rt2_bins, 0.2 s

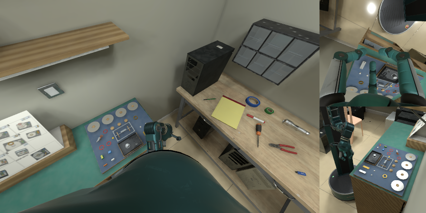R 375 16 995, 0 0 -100, -62 79 0, 35, tips 0 -26 152, 22 13 152, -22 13 152. Base. Head 7 54. Camera 101 9 1730, 58 7 -81, 12 -99 0

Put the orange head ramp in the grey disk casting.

0 128 128 128 128 128 128 194 128 128 128 128 128 128 128 128 128 135 128 152 128 128
